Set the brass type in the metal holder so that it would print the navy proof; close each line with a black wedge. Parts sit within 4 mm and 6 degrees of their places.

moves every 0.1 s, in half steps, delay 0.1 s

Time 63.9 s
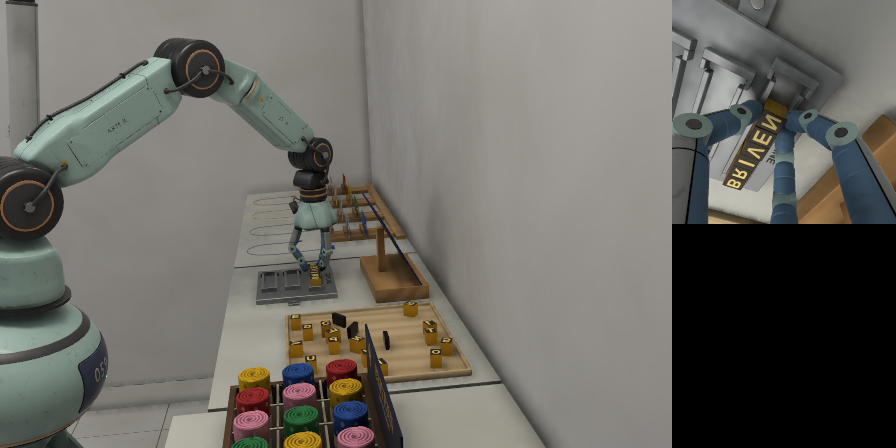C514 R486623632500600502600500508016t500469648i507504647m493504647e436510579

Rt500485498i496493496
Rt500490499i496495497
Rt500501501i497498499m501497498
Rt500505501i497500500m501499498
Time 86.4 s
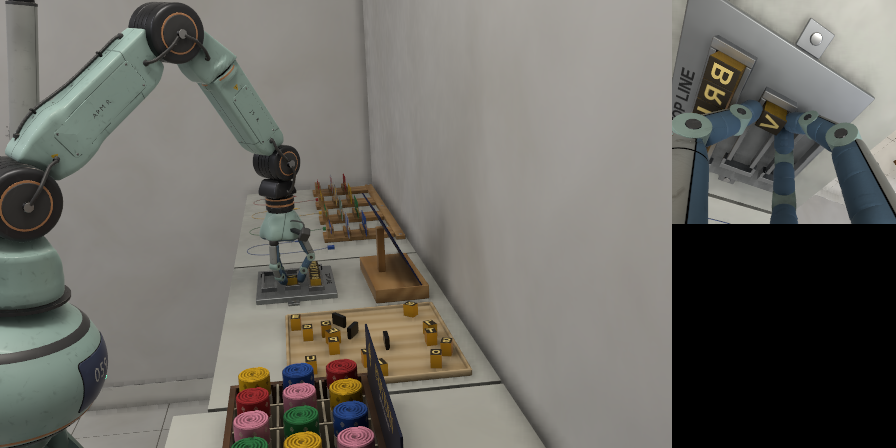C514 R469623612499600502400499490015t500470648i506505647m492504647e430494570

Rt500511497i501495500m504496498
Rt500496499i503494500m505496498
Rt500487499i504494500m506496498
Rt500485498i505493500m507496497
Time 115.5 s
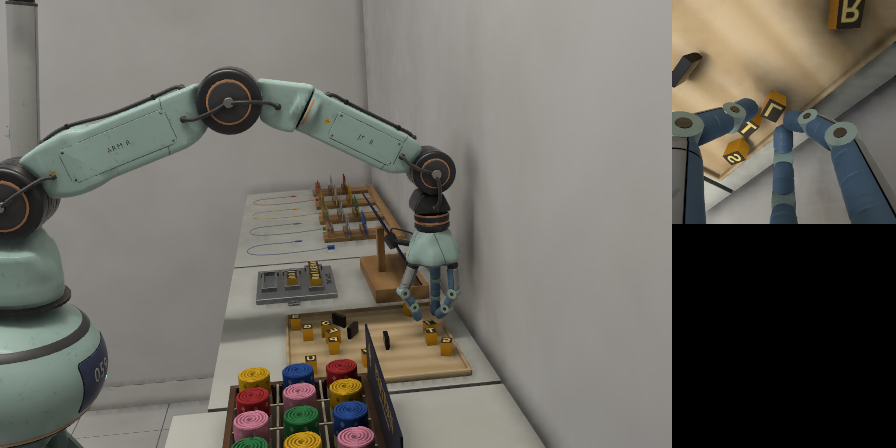C514 R540621545500600500594500534018t500466646i508504647m493504647e461523537

R500522500
R500516500
R500510500
hold
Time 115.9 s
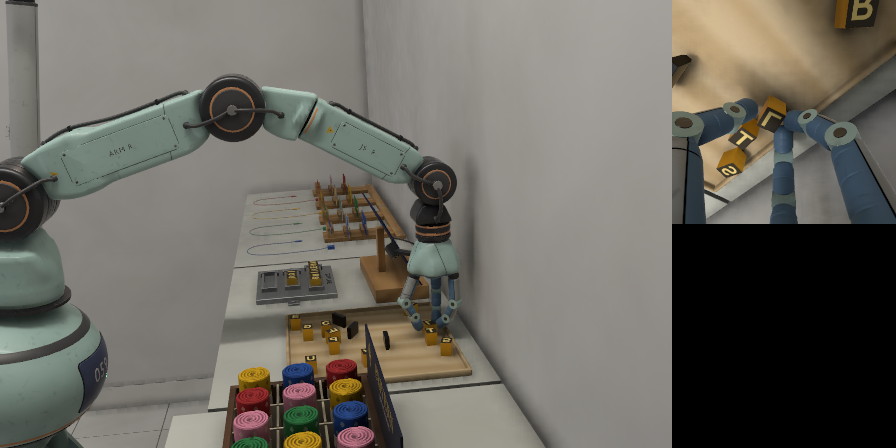C514 R540625545500600500594500534018t500466646i507504647m493504647e462525537

hold
hold
Rt500511500
hold
hold
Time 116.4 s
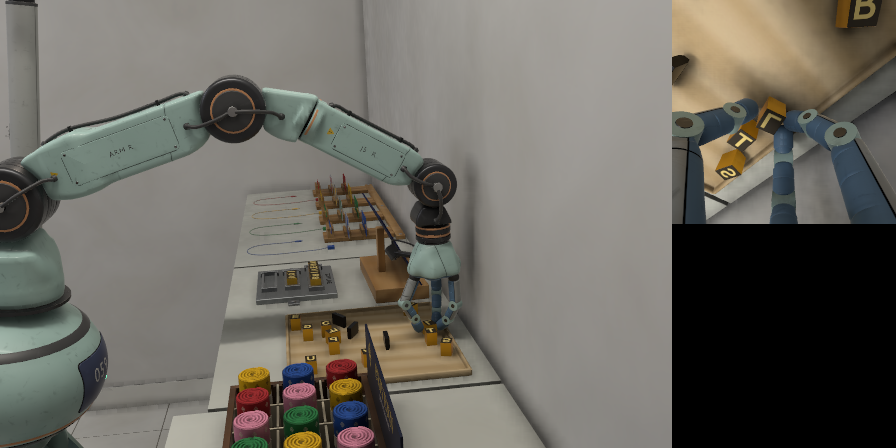C514 R540625545500600500594500534014t500471646i507504647m493504647e462525537

Rt500509500
Rt500512499i499499499
Rt500514497i499498498m501498499
Rt500515495i498496497m502496499
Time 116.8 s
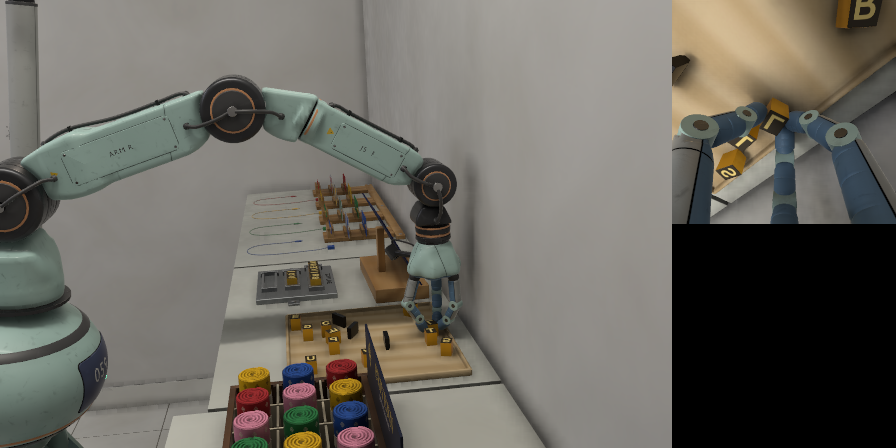C514 R540625545500600500594500534013t500476648i507506648m493506647e462525537

Rt500513493i498492496m502493498
Rt500511492i497489495m503490497
hold
hold
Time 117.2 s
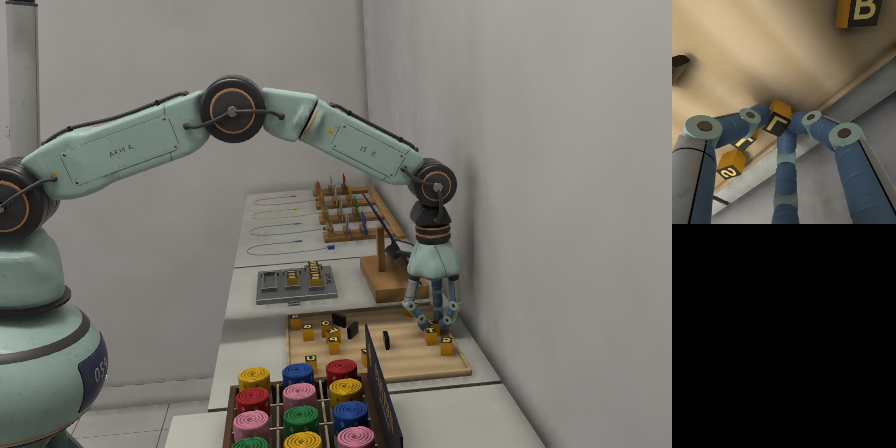C514 R540625545500600500594500534012t500477647i508506646m493506647e462525537

hold
R500490500
R500478500500498500500
R498464502500494500500
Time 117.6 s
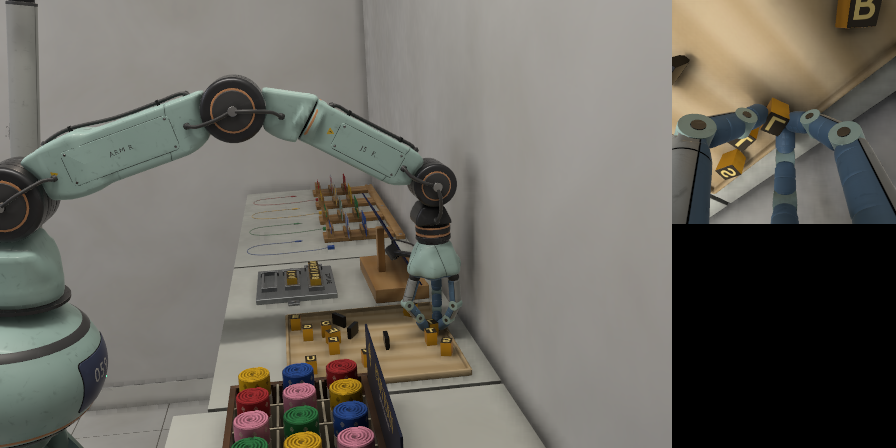C514 R540624545500600500594500534012t500476646i508505646m493505647e461524537

R493458505500486500500
R484470511498464498500
R475486516499444496500
R473498518499440494500
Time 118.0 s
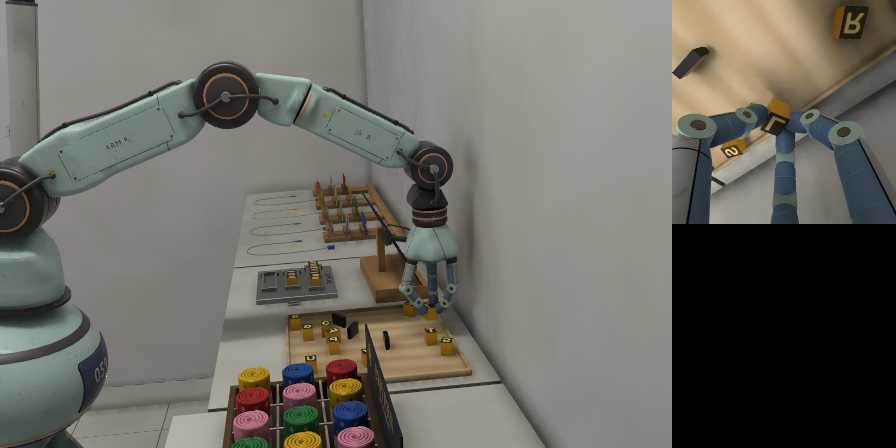C514 R538617547502600500585499552012t500476646i508505646m493505647e458516538

R477504514499448496500
R486516510500466498500
R495528505500486498500
R498528502
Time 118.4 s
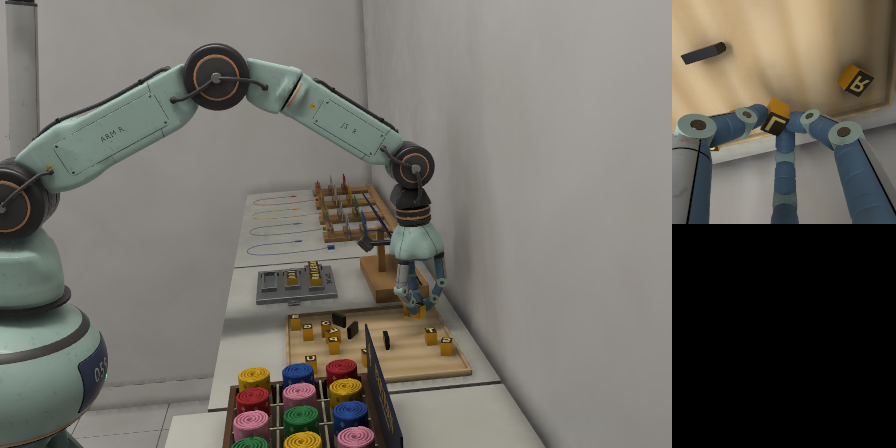C514 R534619550505600501565496576012t500476646i508505646m493505647e457513539

R500520500
R500516500
R500516500
R500510500
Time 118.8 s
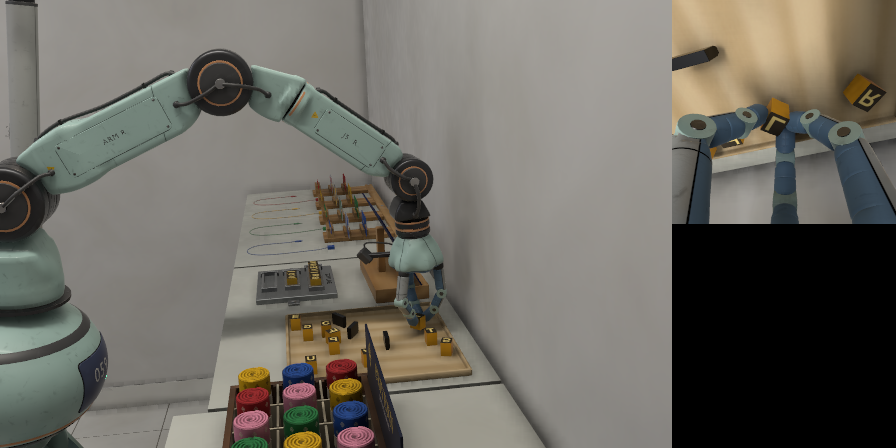C514 R534624550505600501564496577012t500476646i508505646m493505647e458515539

R500504500
hold
R500500500
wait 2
Rt500483500i498498501m499497499
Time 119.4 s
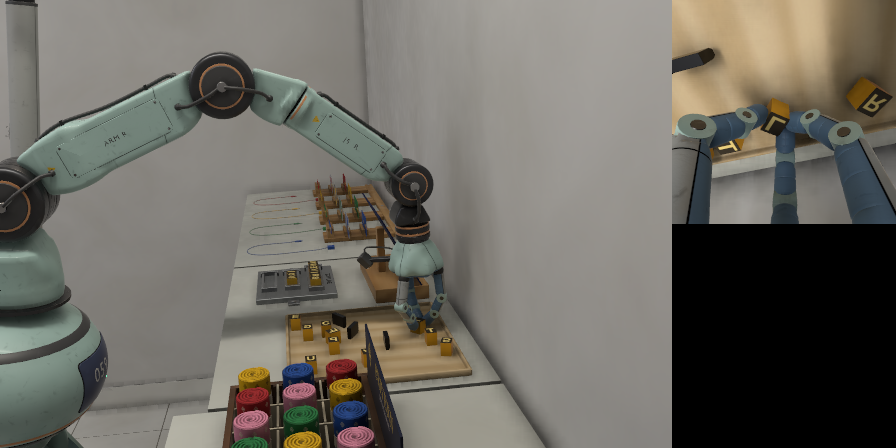C514 R534625550505600501564496576012t500476646i508505646m493505647e458516539

Rt500485499i498497501m499496499
Rt500486498i496496501m499496499
Rt500491499i499499500m501500500
Rt500498501i500501499m501502500
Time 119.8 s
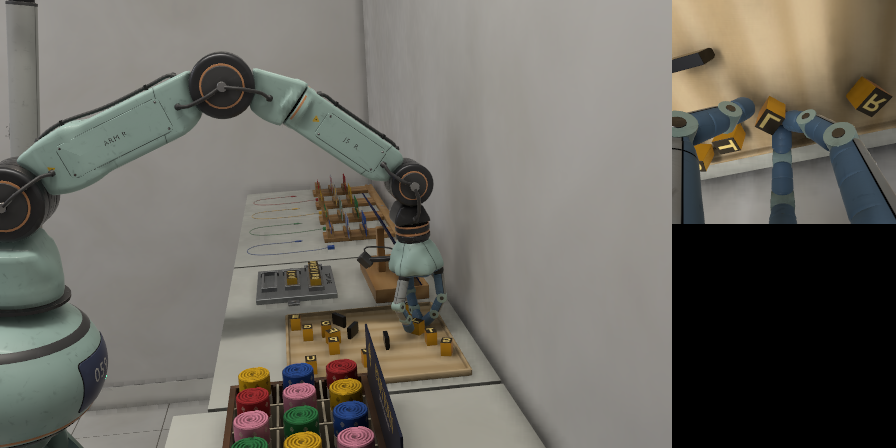C514 R534625550505600501564496576020t500461645i506502648m492502646e458516539

Rt500502502
hold
Rt500503501
hold
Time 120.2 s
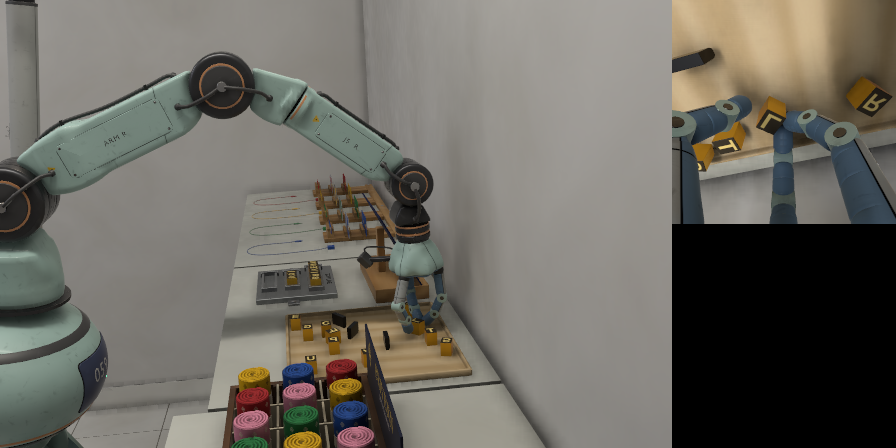C514 R534625550505600501564496576021t500461646i507504647m492504647e458516539

hold
hold
R502500502
R502498502
R502490502
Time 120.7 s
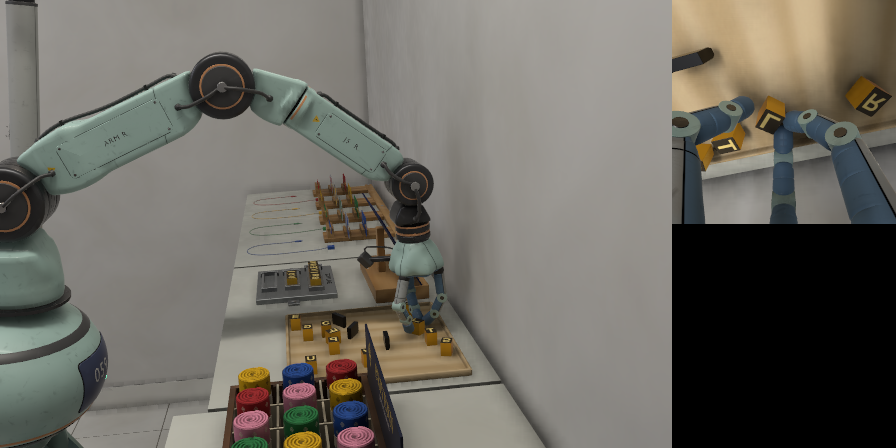C514 R534625550505600501564496576020t500463647i507504647m492504647e458516539

R502480500500502500500
R502476498500518500500
R501478496500538502500
R501486494501562504500
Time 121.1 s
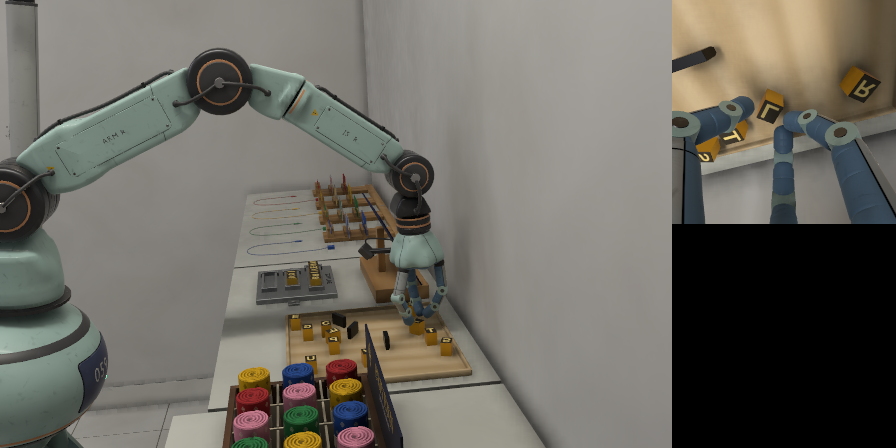C514 R534620550505600500574497567020t500463647i507504647m492504647e457514539

R503494492502580502500
R503500492502588502500
R503500492502592502500
R502500490501590504500
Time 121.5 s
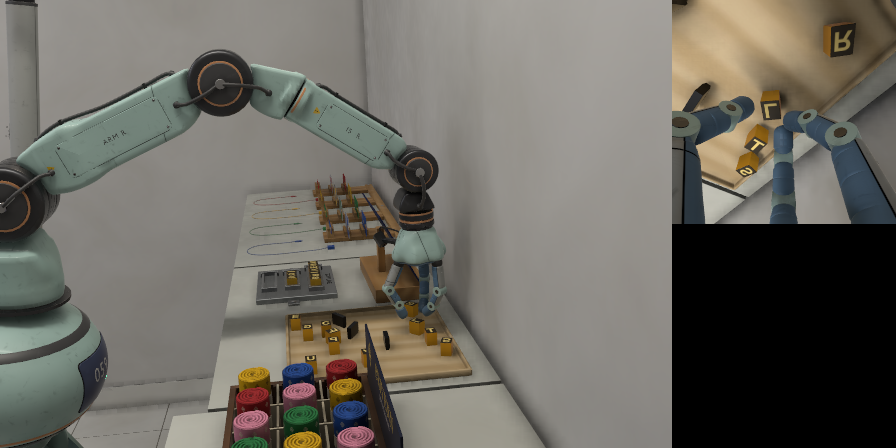C514 R535620548502600499600498510020t500463647i507504647m492504647e458515538

R502500490504590503500
R504500490504588501500
R501502492502578500500
R501502494502554502500
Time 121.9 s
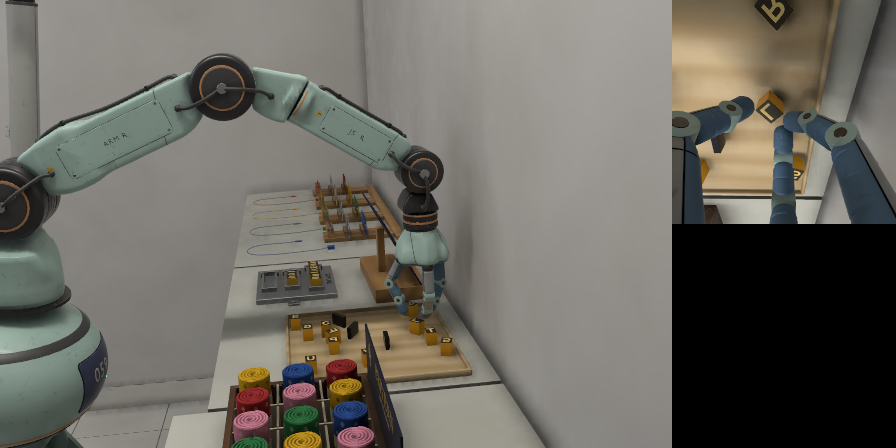C514 R535620546500600500586499448020t500463647i507504647m492504647e458517537

R501502496502528500500
R500500498500512500500
hold
R500500502
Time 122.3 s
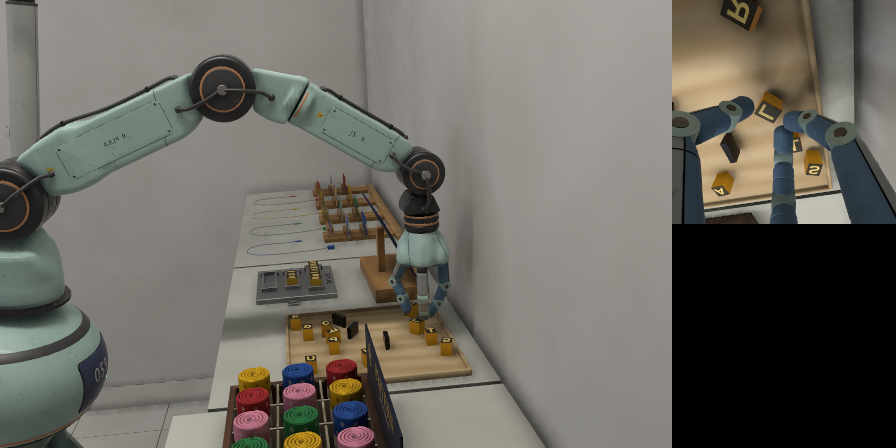C514 R535620546500600500578500437020t500463647i507504647m492504647e459517537

hold
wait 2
R498502498500502500500
R497506495500504500500
R497510493
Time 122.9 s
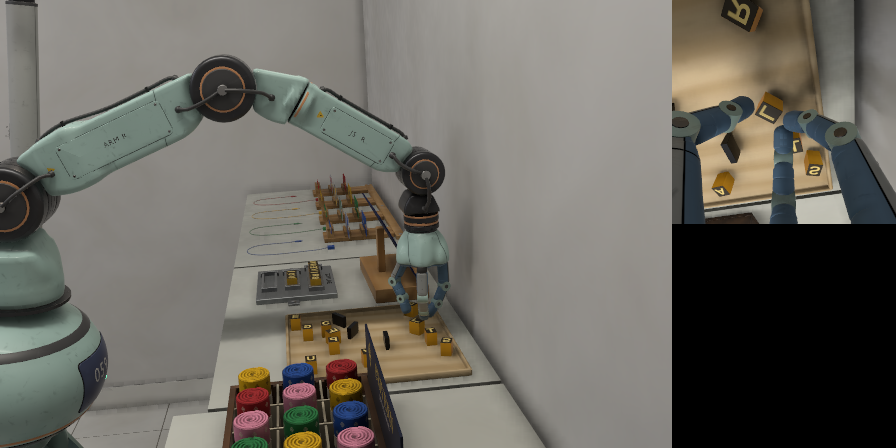C514 R535620546500600500578500437020t500463647i507504647m492504647e458517537

R497514495500502500500
R496518497500502500500
R498520500
R500516500
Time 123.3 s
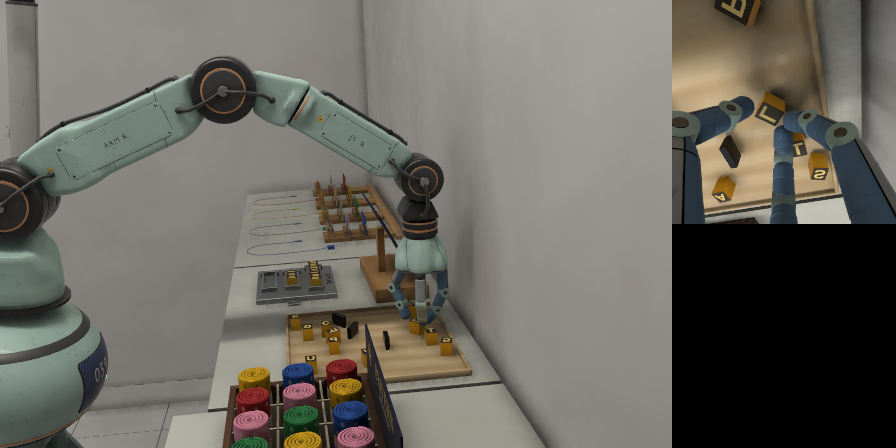C514 R534624545500600500576500436020t500463647i507504647m492504647e459518536

R502510500
hold
hold
hold
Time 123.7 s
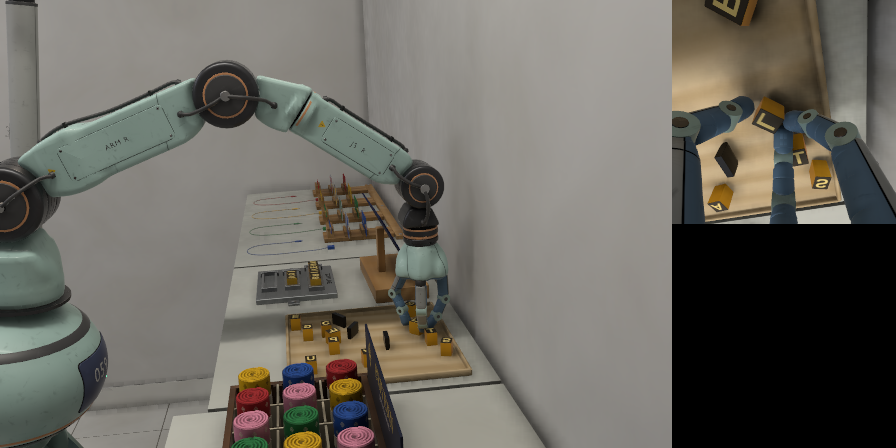C514 R535625545500600500576500436020t500463647i507504647m493504646e459519536

hold
Rt500511500
hold
hold
Rt500510499
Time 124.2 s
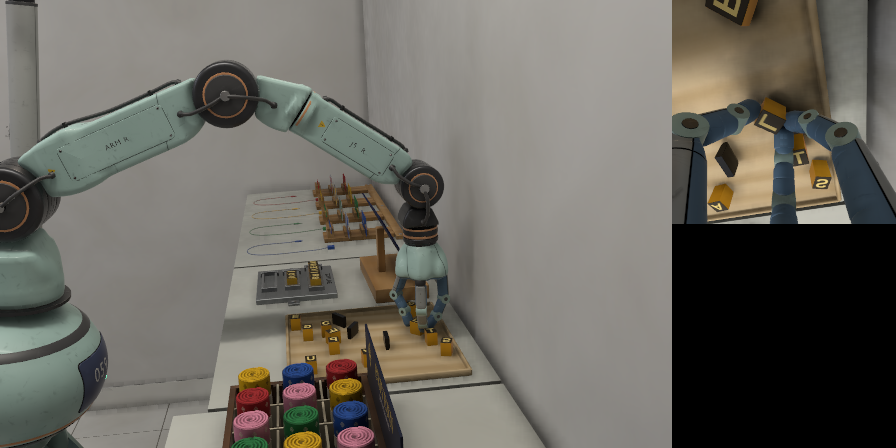C514 R535625545500600500577500436016t500470647i507505647m493505647e459519536

Rt500512497m501499500
Rt500515496i499497499m502498500
Rt500515495i498495499m502496500
Rt500515494i498492498m502493499
Rt500514493i497489496m502490497
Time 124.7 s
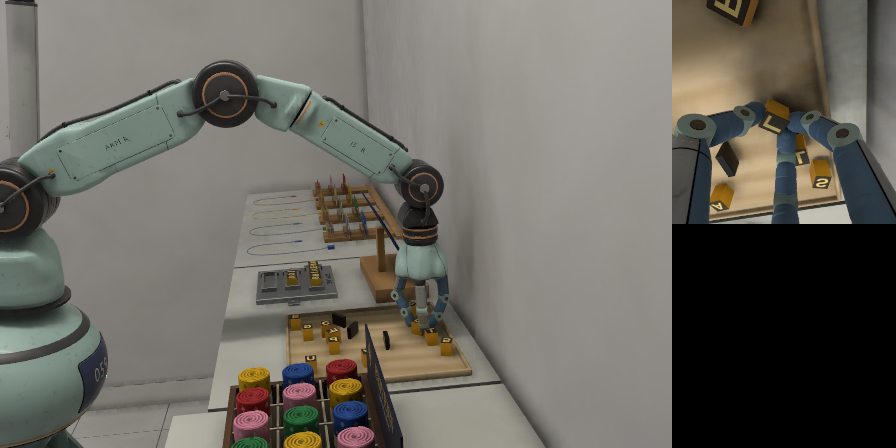C514 R535625545500600500576500436015t500474647i508507648m493507648e459519536

R500502500
hold
hold
hold
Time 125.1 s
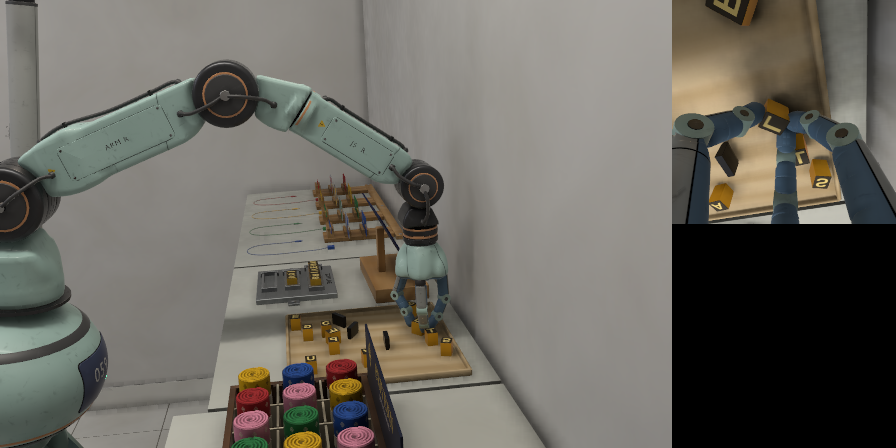C514 R535625545500600500577500436014t500473646i508506647m493506648e459519536

hold
hold
R498502502
hold
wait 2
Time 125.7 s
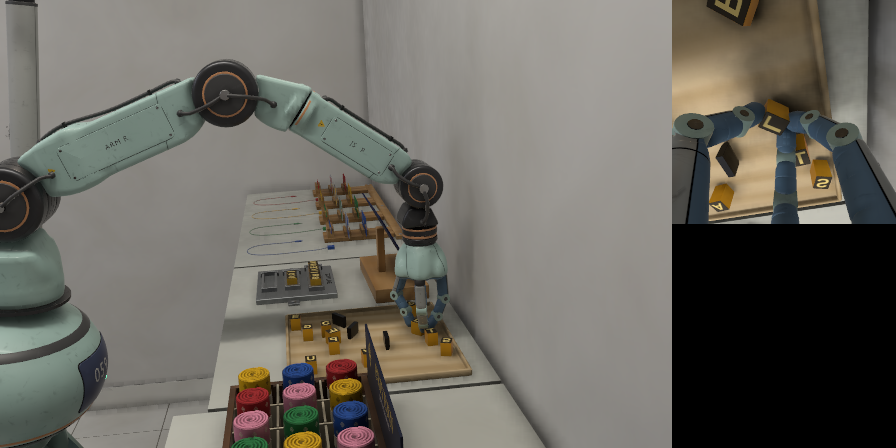C514 R534625545500600500577500436014t500474646i508506647m493506648e459519537

R500488500
R498474502
R480456511500498500500
R455450525500492500500
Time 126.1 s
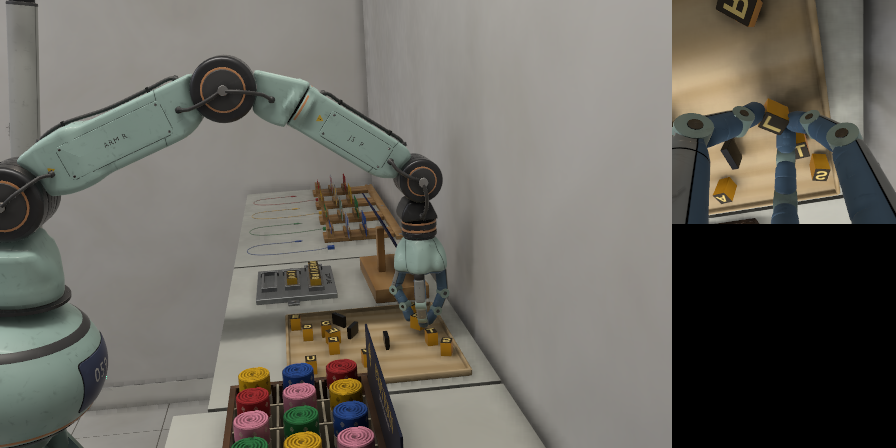C514 R533620546500600500577500436014t500473646i508506647m493506648e457514537

R418464553500484500500
R387486578500478500500
R381496594500474500500
R392498599500474502500
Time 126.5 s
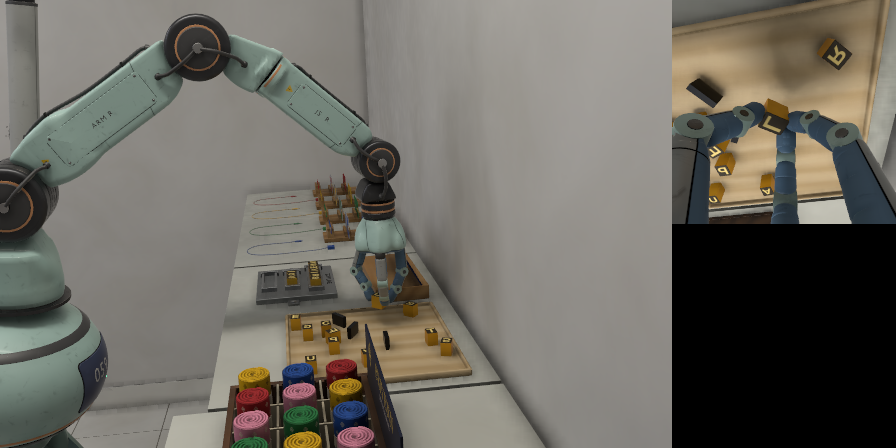C514 R511616561501600500586499449014t500473646i508506647m493506648e446497544

R410500602502474502500
R426500603502472502500
R438500605500472502500
R448500605500472502500
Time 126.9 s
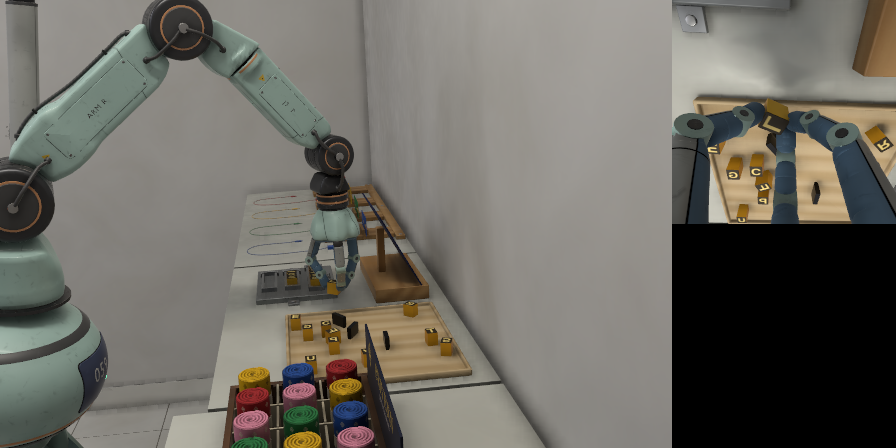C514 R493616586500600499595499469014t500473646i508506647m493506648e438492554

R452500605502472500500
R455500608502472500500
R458500606502474500500
R456500604500474500500
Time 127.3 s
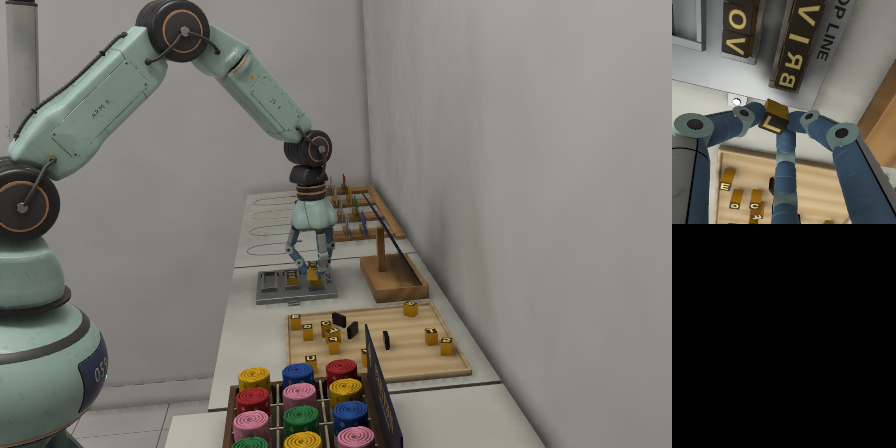C514 R484616606500600500599500487014t500473646i508506647m493506648e434494565

R451500599500474500500
R451500589502476502500
R461502562502484502500
R476502536502490500500
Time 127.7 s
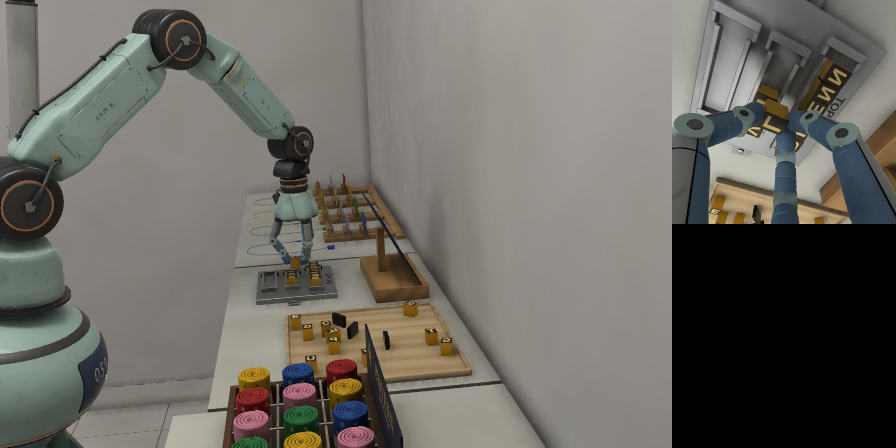C514 R474616625500600500600500504014t500473646i508506647m493506648e430497575

R489502514
hold
hold
hold
hold
